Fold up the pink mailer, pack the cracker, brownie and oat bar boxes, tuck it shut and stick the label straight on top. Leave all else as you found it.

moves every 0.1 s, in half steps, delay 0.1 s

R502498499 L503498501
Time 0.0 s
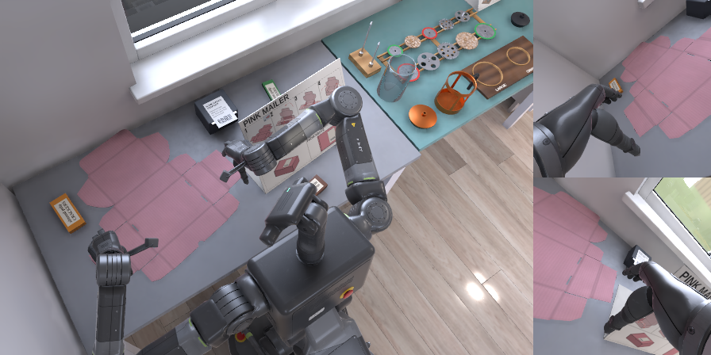C564 R492820411500600500445500584096t515488623i521606624m504606625r487607622l472604602e570775437 L415807337500600501555500417096t515512623i521394624m504394625r487393622l472396602e423805254

R503492498 L503492498
R503478498e501484495 L503478498501500502500e501490502
R503462498501500502500e507466489 L505460497e503472501
R503448498e510450485 L505448497e504452495
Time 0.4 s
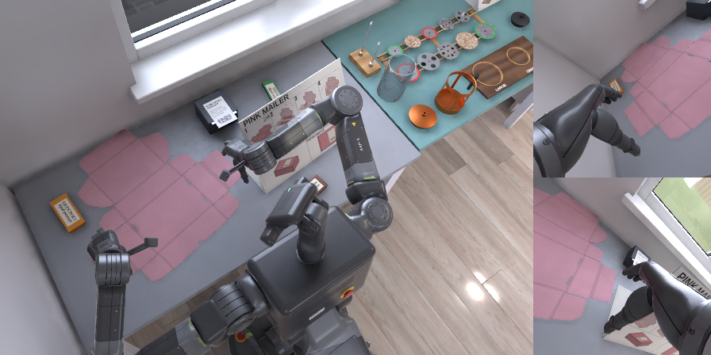C564 R492817410500600500445500584096t515488623i521606624m504606625r487607622l472604602e570774437 L415804337500600501555501417096t515512623i521394624m504394625r487393622l472396602e423804254

R506442499e510448485 L505442497e503442493
R503438501e508446486 L502438499e501436495
R501446502e506450487 L501444502e503442493
R501454502e506452487 L501452502e505446492
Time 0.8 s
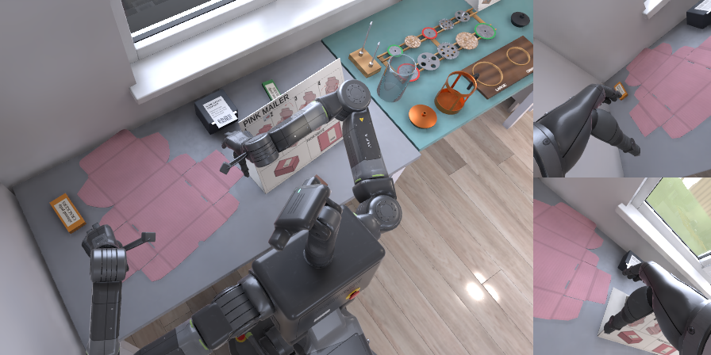C564 R492805410499600500445499584096t515488623i521606624m504606625r487607622l472604602e572764434 L415792336500600501555501417096t515512623i521394624m504394625r487393622l472396602e424792253

R503456501e506452487 L501454502e505448492
R503456501e506454490 L503456501e505450492
R503458501e504458491 L503456501e504452495
R501460502e504458491 L501458502e504454495
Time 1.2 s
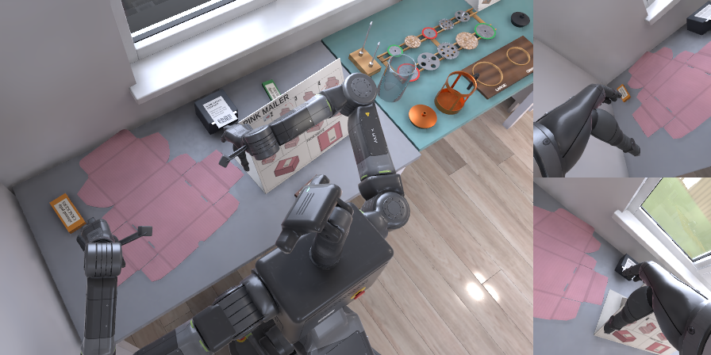C564 R492796410500600500445499584096t515488623i521606624m504606625r487607622l472604602e574754432 L415783336500600501555501416096t515512623i521394624m504394625r487393622l472396602e425781252

R501466502e502462492 L501464502500500500500e503464498
R501480502e501474495 L501478502e503480501
R501494502499500498500 L502492503e500498504
hold
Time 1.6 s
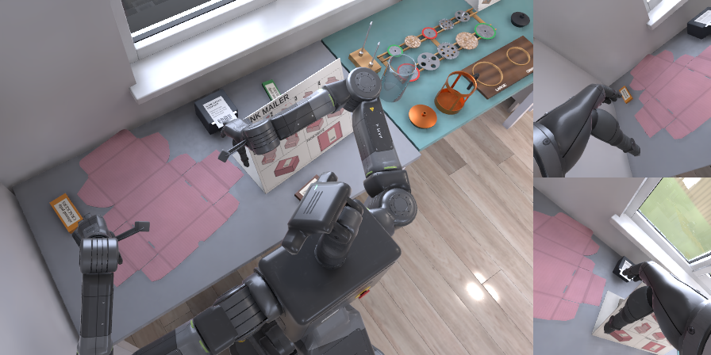C564 R492791410500600500445500584096t515488623i521606624m504606625r487607622l472604602e575747430 L415778336500600501555501417096t515512623i521394624m504394625r487393622l472396602e425773251

hold
hold
hold
hold
R502498499498500501500
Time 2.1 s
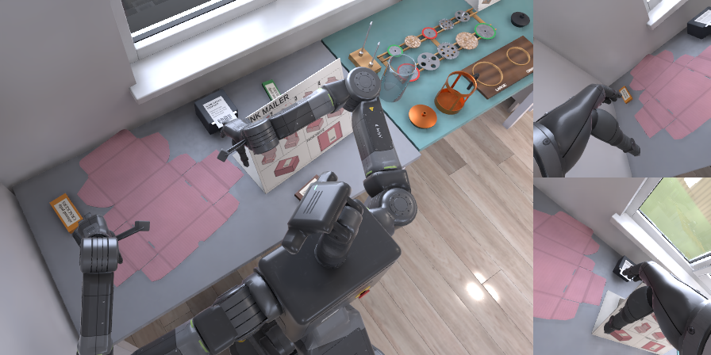C564 R492791410500600500445500584096t515488623i521606624m504606625r487607622l472604602e574746430 L415778337500600501555501417096t515512623i521394624m504394625r487393622l472396602e425774251

R498504492493500504500
R493510484485500506500
R487516475477502509500
R481518465469502511500e497520502
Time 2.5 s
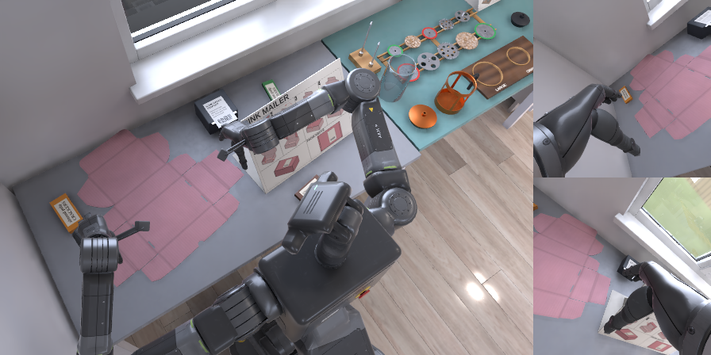C564 R490793408498600493445504583096t515488623i521606624m504606625r487607622l472604602e574748430 L415778337500600501555501417096t515512623i521394624m504394625r487393622l472396602e425774251

R477520453462504514500e494526501
R472520442451506515500e498536504
R468518435440508517500e500546504
R463508429432512519500e499550503
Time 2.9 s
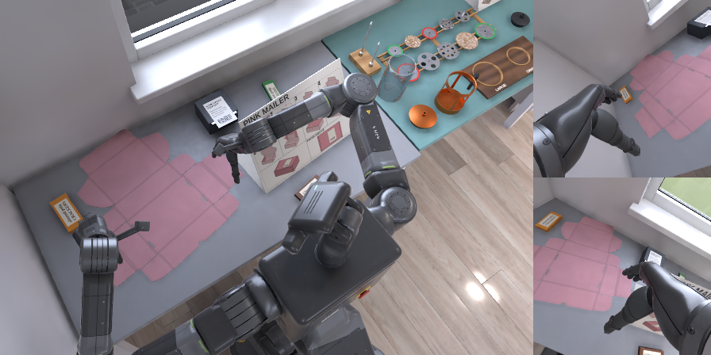C564 R485797396488593465447524581096t515488623i521606624m504606625r487607622l472604602e574754431 L415778337500600501555501416096t515512623i521394624m504394625r487393622l472396602e425774252

R459498427424518522500e501558502
R457486428417522521500e502564499
R454472434407526520500e505570497
R452456447400530520500e506572494
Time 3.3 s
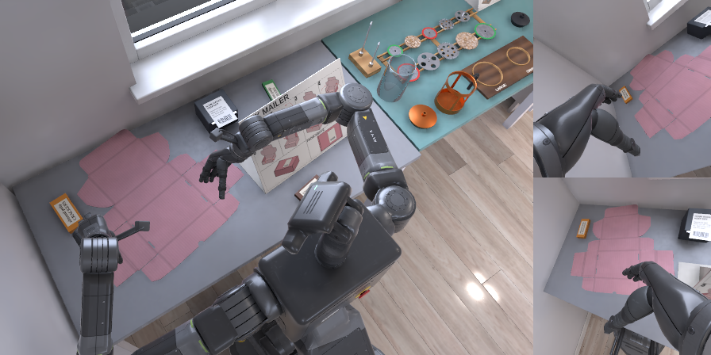C564 R475795380470559425450558565096t515488623i521606624m504606625r487607622l472604602e574765431 L415778337500600501555501417096t515512623i521394624m504394625r487393622l472396602e425774252

R450442467392536518500e511578491
R450432495384542516500e513582487
R452430529379546511500e517582481
R454436564372550508500e519584477
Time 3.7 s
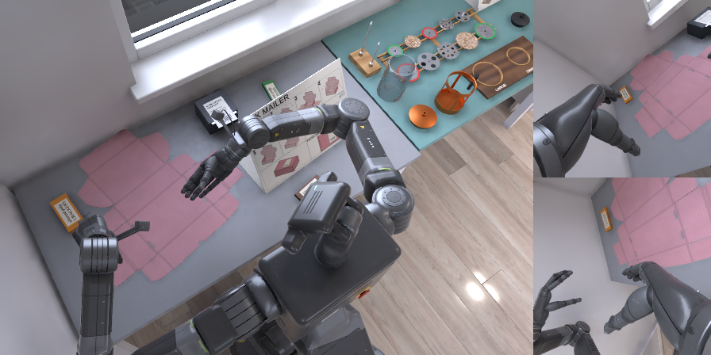C564 R463781374445490417454587520096t515488623i521606624m504606625r487607622l472604602e575780430 L415778337500600501555501417096t515512623i521394624m504394625r487393622l472396602e425774251

R459444596370552508500e517580474
R466460615371550507500e511572472
R469470621371546507500
R472478614375540509500
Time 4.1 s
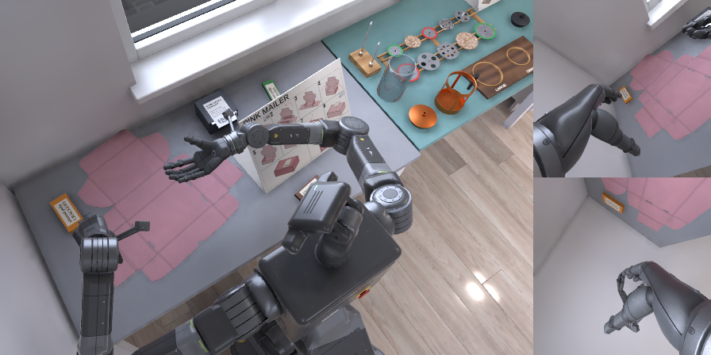C564 R454768396427436477447575460096t515488623i521606624m504606625r487607622l472604602e579796425 L415778337500600501555501416096t515512623i521394624m504394625r487393622l472396602e425774251

R475484603378536510500
R480492591382530512500e469518483
R484502582383528518500e464516482
R490516573385526522500e460518480
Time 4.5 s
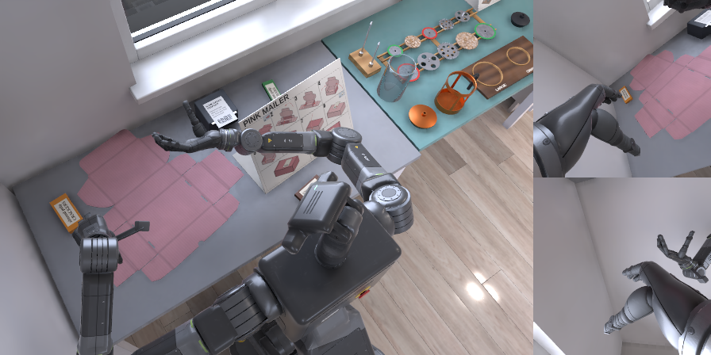C564 R449766419434444549431521431096t515488623i521606624m504606625r487607622l472604602e575803420 L415778337500600501555501417096t515512623i521394624m504394625r487393622l472396602e425774252

R498532567389526524500e462514479
R501544557393526527500e462514479
R507554547396528529500e462512479
R510560536403528529500e463512478
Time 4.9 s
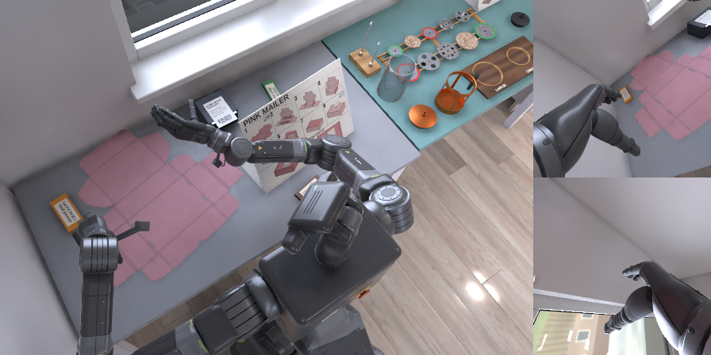C564 R448774433450483585421467448096t515488623i521606624m504606625r487607622l472604602e567806416 L415778337500600501555501417096t515512623i521394624m504394625r487393622l472396602e425773251

R515564526411530530500e466510478
R518566515415532529500e468510477
R520568507423532527500e469510479
R522564498431534525500e471508478
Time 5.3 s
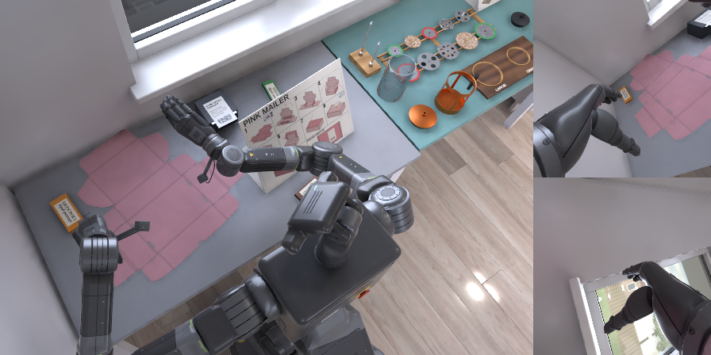C564 R452791439469539587428431505096t515488623i521606624m504606625r487607622l472604602e561809412 L415778337500600501555501417096t515512623i521394624m504394625r487393622l472396602e425773251

R524562493439534522500e472508480
R526560489447536520500e474506480
R528560488454534516500e479508480
R528554484459532513500e482506481
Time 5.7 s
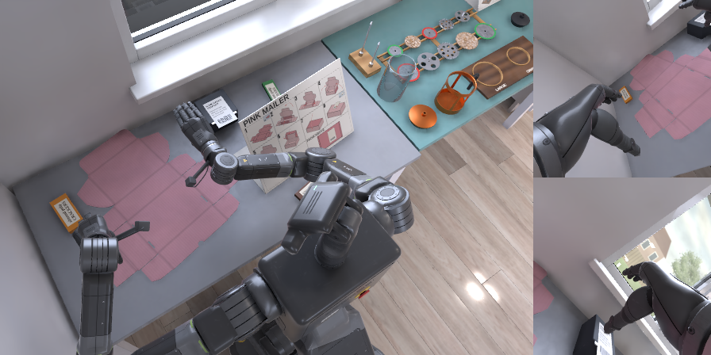C564 R457806437479568570446432550096t515488623i521606624m504606625r487607622l472604602e556810408 L415778337500600501555501416096t515512623i521394624m504394625r487393622l472396602e425773251

R529548483466530509500e484506484
R528542484472528507500e485506486
R525536487479522503500e487506487
R520528490482518501500e491504489
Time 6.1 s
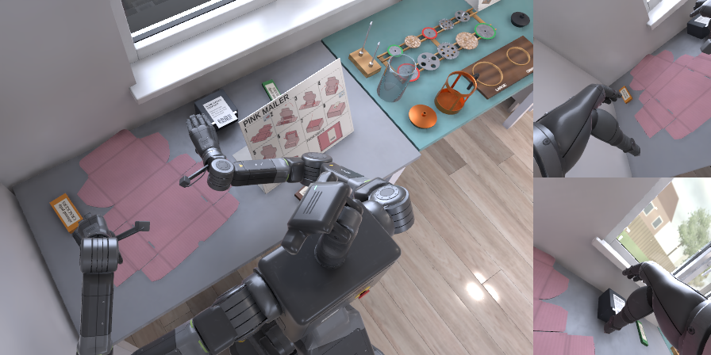C564 R462816433487582556463444574096t515488623i521606624m504606625r487607622l472604602e554812404 L415778337500600501555501416096t515512623i521394624m504394625r487393622l472396602e425773251

R515520491487514501500e492502491
R510512494492510502500e494502494
R507504496
hold
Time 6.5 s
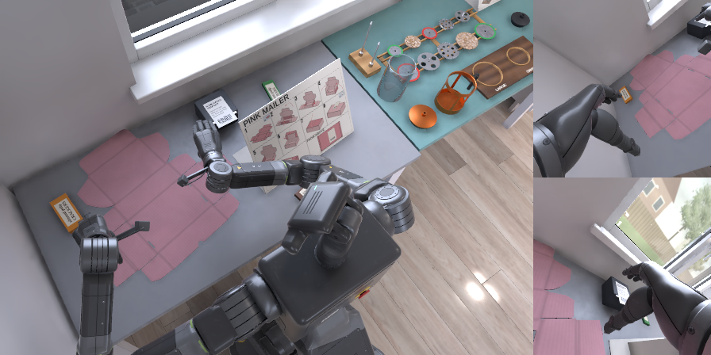C564 R465821431491586550470450581096t515488623i521606624m504606625r487607622l472604602e553813403 L415778337500600501555501417096t515512623i521394624m504394625r487393622l472396602e425773251

hold
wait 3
R503496501
hold
hold
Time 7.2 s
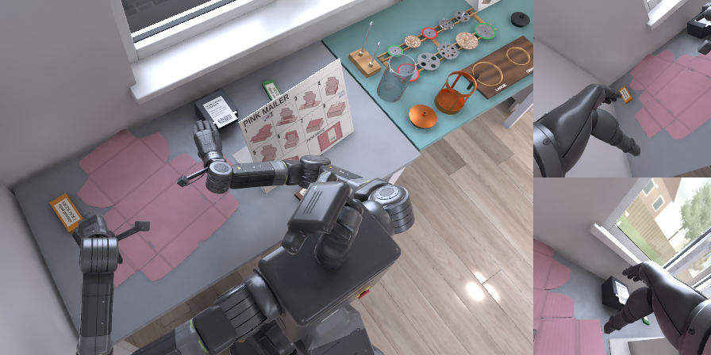C564 R465820431491586550470450581096t515488623i521606624m504606625r487607622l472604602e552813403 L415778337500600501555501417096t515512623i521394624m504394625r487393622l472396602e425773251

hold
Rt500505501i500495501m500494500r500494500l500496502 L480530521508496505500t500495501i500505501m500506500r500506500l500504502
Rt500511501i500489501m500489500r500489500l500492504 L460562542515492510500t500489501i500511501m500511500r500511500l500508504
Rt500511501i500488501m500488500r500488500l500492504 L450584553520492514500t500489501i500512501m500512500r500512500
Rt500513500i500488500m500488500r500488500 L450584553521492516500t500487500i500512500m500512500r500512500l500505502
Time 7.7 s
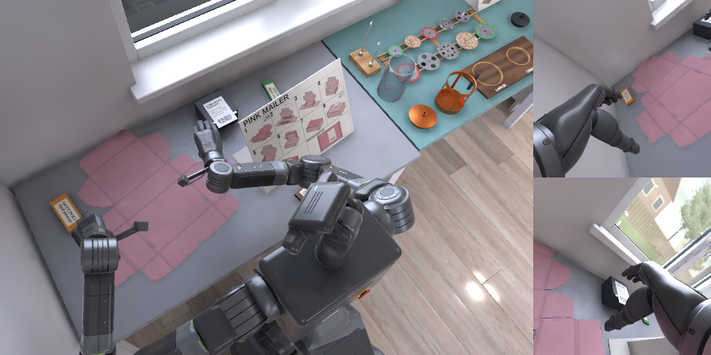C564 R465820431491586550470450581092t515493624i521600625m504601625r488601622l472600604e553813403 L411784341497600505557506418092t515507624i521401625m504400625r488399622l472400604e426780253

Rt500512500i500489500m500488500r500488500l501494503 L452588549521490516500t500488500i500511500m500512500r500512500l501506503
R504502502t500512500i500489500m500488500r500488500l501490503 L456588547521490516500t500488500i500511500m500512500r500512500l501510503
R499522510t500513500i500489500m500488500r500488500l500486502 L457590544521490516500t500487500i500511500m500512500r500512500l500514502
R493544520t500511500i500489500m500488500r500488500l500486501 L458592543523492515500t500489500i500511500m500512500r500512500l500515501
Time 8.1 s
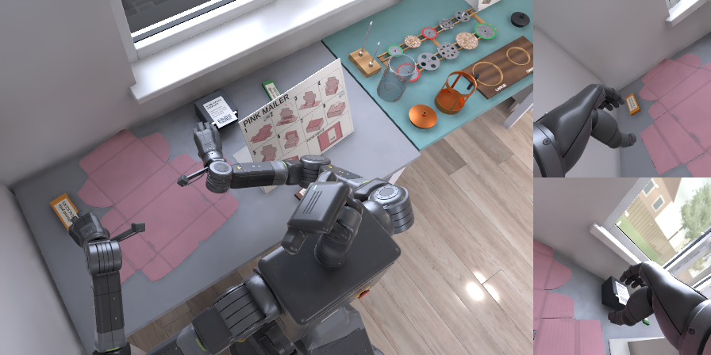C564 R465820431491586550470450581061t515509624i521584626m504585625r488585622l473591608e553813403 L400801351487597518561523424061t515491624i521416626m504415625r488415622l473409608e431797255

R489556525t500510500i500488500m500488500r500488500l500489500 L458596543524490516500t500490500i500512500m500512500r500512500l500512500
R489558525t500509500i500487500m500488500r500488500l500489500 L459596541521490516500t500491500i500513500m500512500r500512500l500512500
R491558524500500500500t500509500i500494500m500495500r500495500l500489500 L462598539514494512500t500491500i500506500m500505500r500505500l500510500
R492556526t500505500i500495500m500495500r500495500l500496500 L464598538509496507500t500495500i500505500m500505500r500505500l500505500
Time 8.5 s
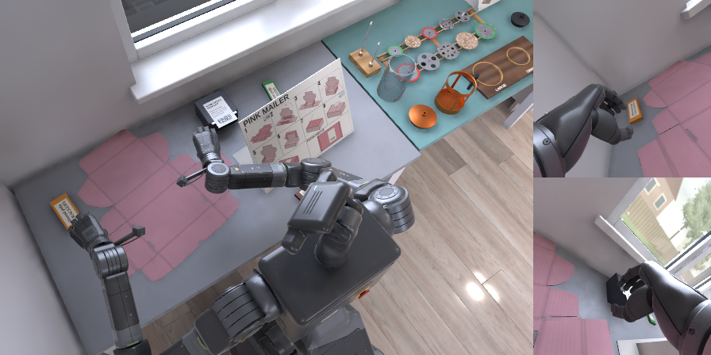C564 R463831436491586550470450581033t515522624i521570626m504570625r488570622l472574609e553815401 L391821360476592531562539432033t515478625i521431626m504430625r488430622l472426609e441813259

R490556527t500504500m500497500l500497500e495500496 L464602538t500496500m500503500l500503500
R491554524t500503499i500497499m500498499 L468596533t500497499i500504499m500502499
R495532515t501513497i500492498m500496499 L480562521t501487497i500508498m500504499
Rt500502500i500498500m500499500 Lt500499500i500500499m500501500
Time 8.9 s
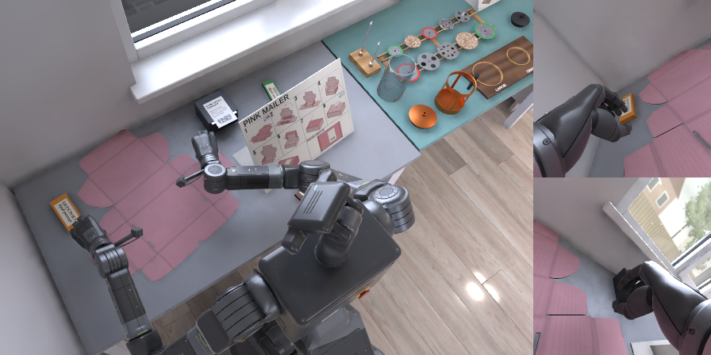C564 R461843441491586550470450581022t515528624i521564625m504565625r488565622l472568609e553816400 L383841367473590534562543435022t515472624i521436626m504435625r488435622l472433609e446822266

Rt501508498i500496499m500497500 Li500498501
Rt499495502i500504501m500501501 L503496498i500496501
Lm500499500
Rt499494501m500502500
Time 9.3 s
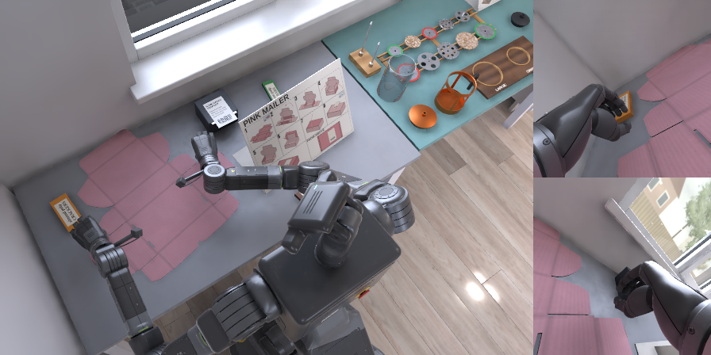C564 R460844442491586550470450581012t516535623i521560625m504563625r488565622l472567610e552816399 L383844368473590534562543435019t515470624i521436625m504436625r488435622l472433609e447823267

hold
L502496499
R502498499 L502494499
hold
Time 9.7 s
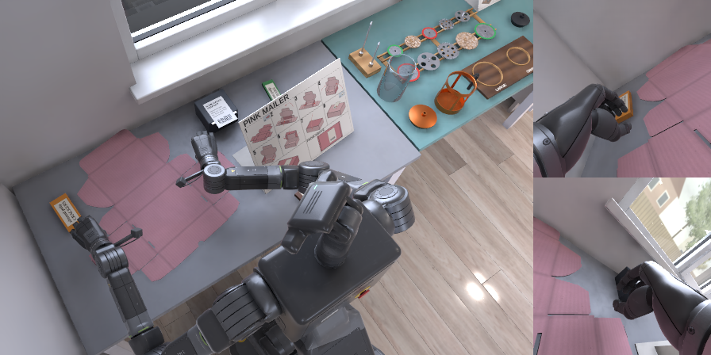C564 R460844442491586550470450581020t515529624i521564625m504564625r488565622l472567610e552816399 L382844368473590534562543435020t515471624i521436625m504436625r488435622l472433609e447823267

hold
hold
R492532510e488494495 L501530502
R482560517e475486496 L499560503
R488562514e478484502 L502564499
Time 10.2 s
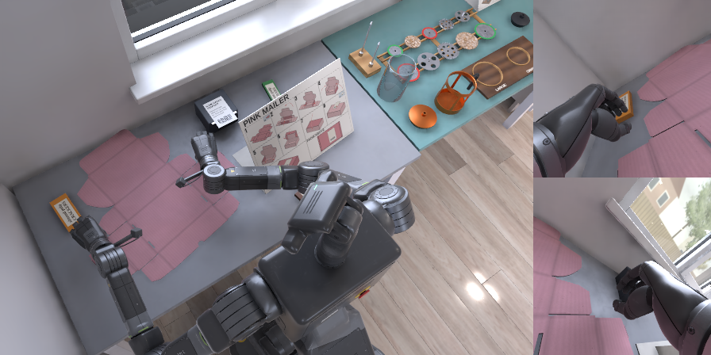C564 R460846442491586550470450581020t515529624i521564625m504565625r488565622l472567610e552816399 L382846369473590534562544435020t515471624i521436625m504436625r488435622l472433609e447823268

R499540505e490486506 L503542498
R504518500 L503518498
L504504500
Rt500497501
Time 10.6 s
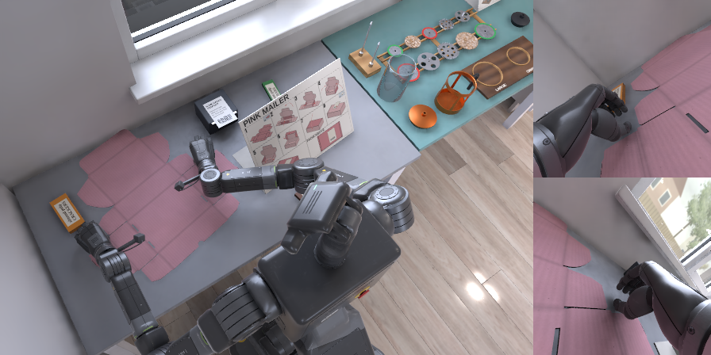C564 R458855444491586550470450581017t515532623i521564625m504565625r488565622l472567610e549813400 L382855368473590534562544435019t515470624i521436625m504436625r488435622l472433609e450826269

R503504501
Rt500495502 Lt500503501
R508504493 L502500499
R517504478t500494502 L503500498t500504501
R525504464t500492502
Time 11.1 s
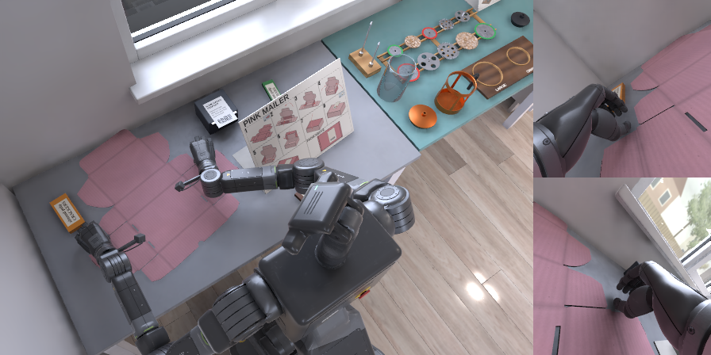C564 R458856443491586550470450581016t515533624i521564625m504565625r488565622l472567610e549813400 L382856368473590534562543435018t515468624i521436625m504436625r488435622l472433609e450826268

R529502459t499491502 L503498498t500505501
R531502458t499490502
R530502457t499489502 Lt500506501
R528504458t499489501e521514499
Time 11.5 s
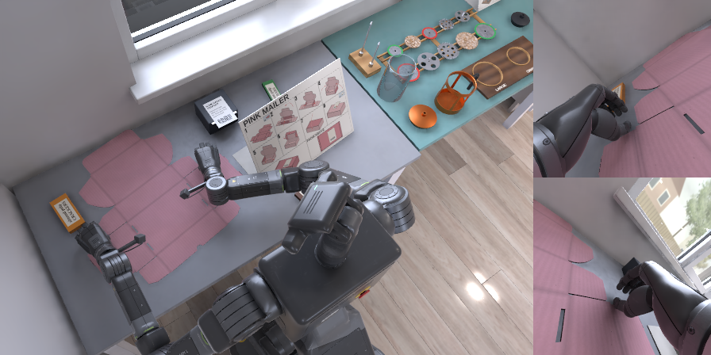C564 R463855436491586550470449581016t516533624i521564625m504565625r488565622l472567610e554817399 L383856368473590534562543435018t515469624i521436625m504436625r488435622l472433609e451826268

R529504459t499489501 L503500501
R529504459t499489501 Lt499506501
R531506458t499489502
R525506467
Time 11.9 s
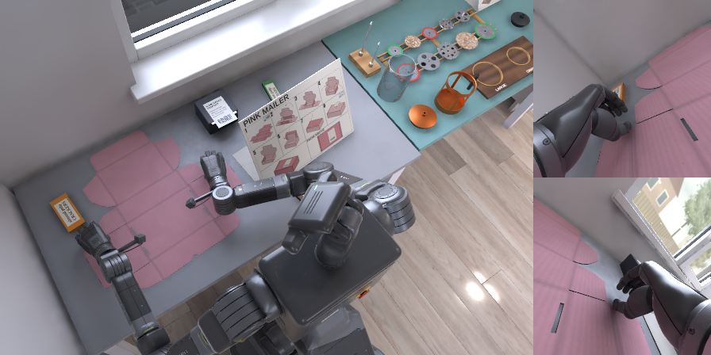C564 R468855428490586550470449581019t515531624i521564625m504565625r488565622l472567610e558820399 L383855368473590534562544435019t515470624i521436625m504436625r488435622l472433609e451826268

R514506480
R508506493
Rt499488502
hold
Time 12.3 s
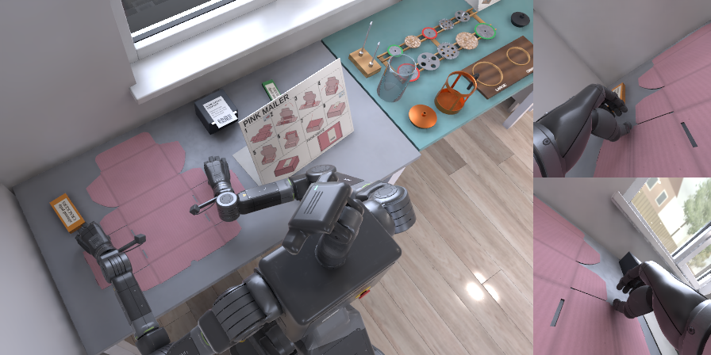C564 R471855424491586550470449581018t515531624i521564625m504565625r488565622l472567610e560822398 L383855368473590534562544435020t515470624i521436625m504436625r488435622l472433609e451826268

Lt500506501 B499500500
B492500500
Rt499487502 B479500500
B465501500
Rt498484502 B453501500
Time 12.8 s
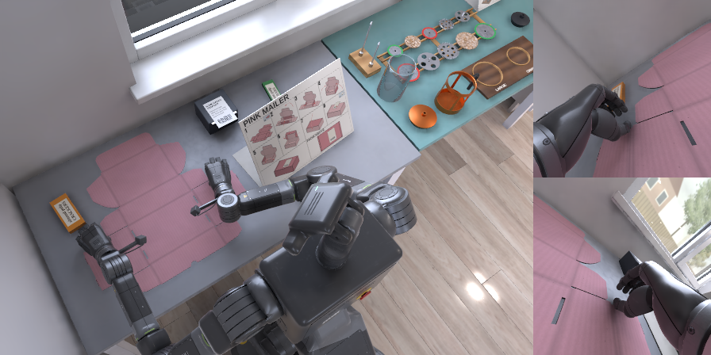C564 R472855422491586550470450581016t515533624i521564625m504565625r488565622l472567610e562821395 L384856366473590534562543435018t516468624i521436625m504436625r488435622l472433609e453826265

Rt498483502 Lt499509502 B445501500
B442501500
Rt499485501 B445501500
B450500500
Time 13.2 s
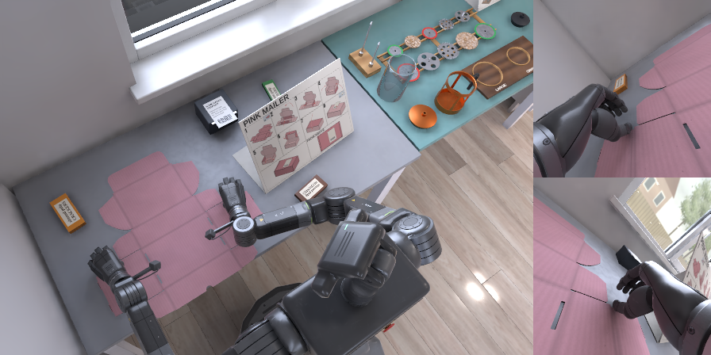C564 R485855401490586550470449581021t514528625i521564625m504565625r488565622l472567610e574822376 L397855345473590534562544435022t515473625i521436625m504436625r488435622l472433609e465826246

Rt500487501 Lt499505501 B461500500
Rt500489501 Lt499504500 B473500500
B488500500
Rt500490501 Lt499503500
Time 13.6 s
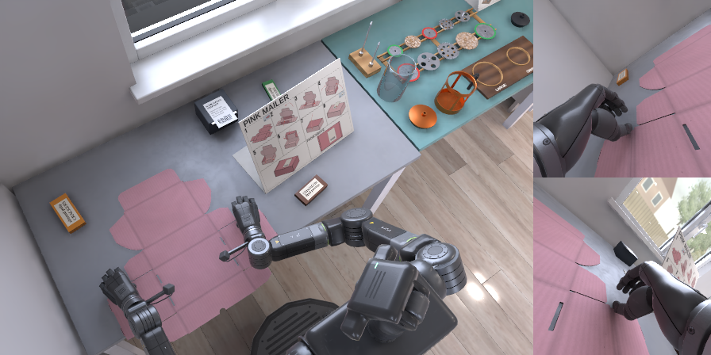C564 R495855386490586551470449581023t515527624i521564625m504565625r488565622l472567610e584822361 L407855330473590534562544435022t515473625i521436625m504436625r488435622l472433609e474826231

Rt500490502
Rt501492502
R505512504499500498500t503494502 Lt500502500
R505512504t503495501 Lt500501500
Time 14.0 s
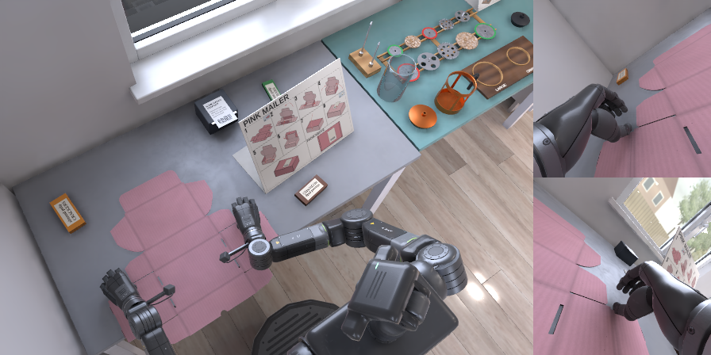C564 R494854386490586550470450581024t512525624i521564625m504565625r488565622l472567610e584821361 L407855331473590534562543435022t514473625i521436625m504436625r488435622l472433609e474826231

Rt504495501 Lt500501501
Rt504495501
Rt504495501
Rt504496501
Lt500501500
R500498504500500500500t505497501 L499496503
R510480513497496499500t505497501 L494472494501504502500
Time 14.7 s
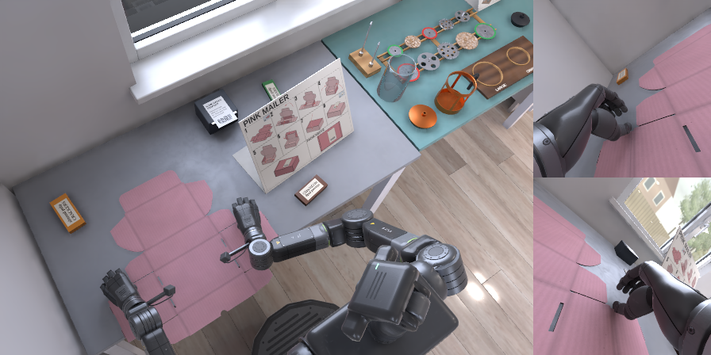C564 R495855385491586549470450581023t514527625i521564625m504565625r488565622l472567609e584822361 L407855330473590534562543435021t515472625i521436625m504436625r488435622l472433609e474826231

R518462519494490501500t504498501 L491444485505512504500t500503500i500498500m500498500r500498500l500498500
R513464511488480500500t499503499 L514436469510520508500t500501500
R495482491484472500500t497505499 L550448459512528509500
R478496476481468500500 L580464450514532508500
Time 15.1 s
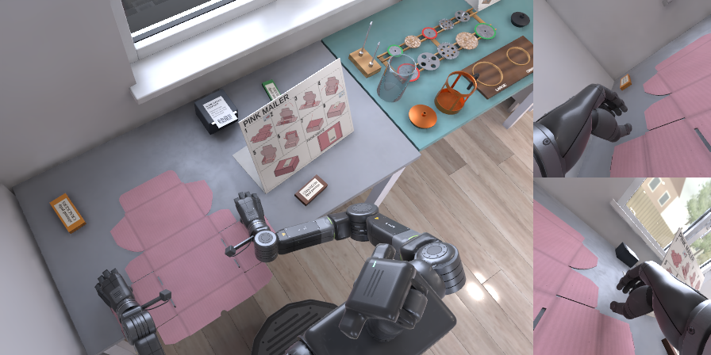C564 R496850388488589544464454581024t518525626i521564625m504565625r488565622l472567610e589820366 L406847327473588539556547432024t514473625i521434625m504434625r488434622l472432609e470819223

R466498467479468501500e502486515 L593470445514532508500t501501499i500498500m500498500r500498500l500498500
R457498458479466501500 L600478445512530509500
R451500452479466501500 L599484448512528509500i500498500m500498500
R446500448479468501500 L602490449512526509500t500501500
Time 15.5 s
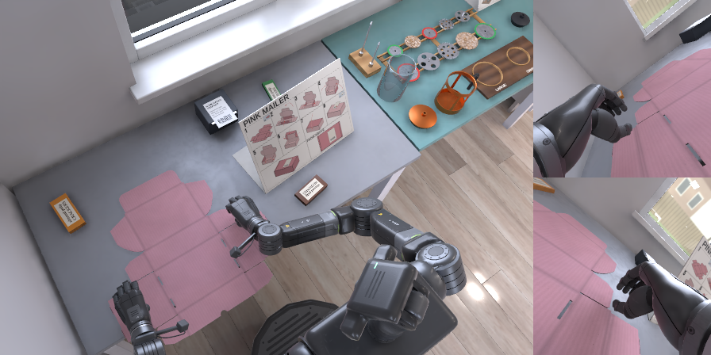C564 R490849381480594528445465576020t515529625i521564625m504565625r488565622l472567609e590818369 L424841317477582552537557426026t515474624i521433625m504432625r488432622l472430609e473806203

R442500446479468501500 L604494448514522508500
R442500446480468502500e467484499 L602502449514514508500
R444500445479466501500 L602512449514506508500
R445500447479466501500 L601522451514502508500
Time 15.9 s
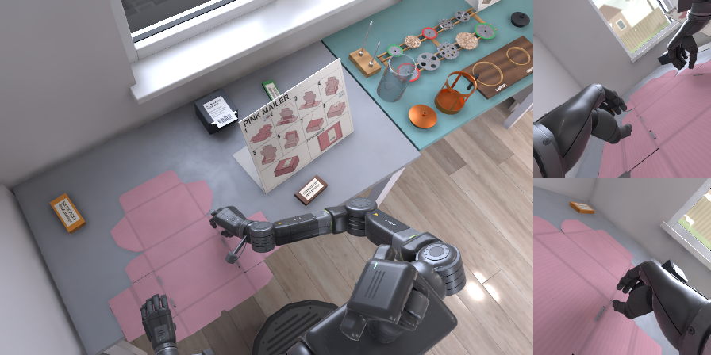C564 R478850369475596509429475566020t515529625i521564625m504565625r488565622l472567610e585816368 L444839307480576562523565428028t515475624i521432625m504431625r488431622l472430609e483797189

R446500448479466501500 L601530454514500508500
R453500456479468501500 L597540468514500508500
R459502462479468501500 L594552479514500508500t500501500i500499500m500499500r500499500l500499500
R467502471479466501500 L580568501511502507500
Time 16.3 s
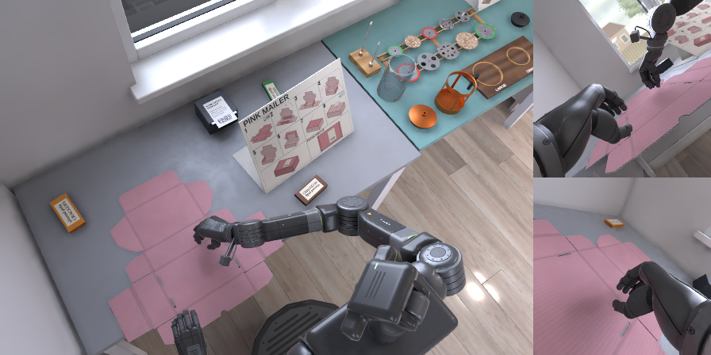C564 R467850357476597490415484550020t515529625i521564625m504565625r488565622l472567610e577812367 L464845298476568569518573434028t515475624i521432625m504431625r488431622l472430609e503800182

R473502479481468500500 L563578521
R485512490484476500500 L538556524
R493524497489484502500e491492501 L514524512
R498536501
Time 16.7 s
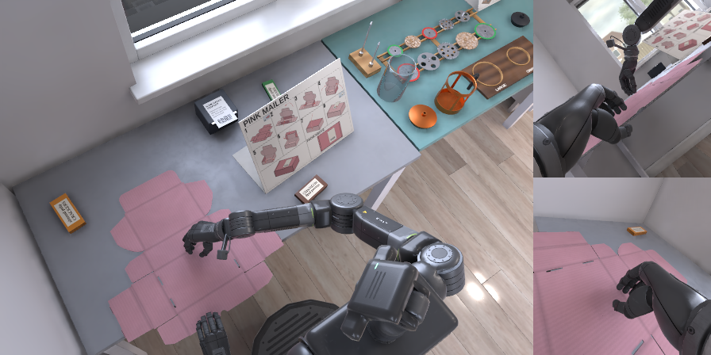C564 R461851351480594473406490533020t515529625i521564625m504565625r488565622l472567609e572808367 L477858300474563573515577438030t515476624i521431625m504431625r487430622l472429609e513809186

R501538502
R503530501 L501498502500500500500
hold
R505522501498500497500 L499500503
